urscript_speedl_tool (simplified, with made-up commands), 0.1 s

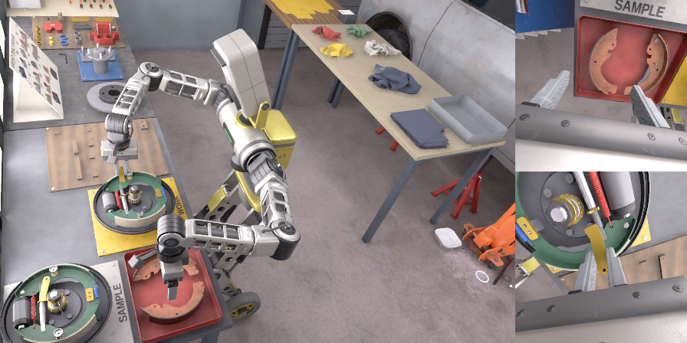R -289 1012 986, 0 100 1, -97 0 -25, 17. L -62 959 561, 0 100 0, -31 0 95, 90. Base. Camera 1165, 13 68 72, 98 -18 0

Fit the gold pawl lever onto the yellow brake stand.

right: speedl(in_tool([0.015, -0.009, 0.095, -0.04, 0.00, 0.03]), a=5)
right: rq_move(255)
left: speedl(in_tool([0.000, 0.000, 0.000, 0.00, 0.00, 0.00]), a=5)
left: rq_move(46)
set_base([0.000, 0.000, 0.00])
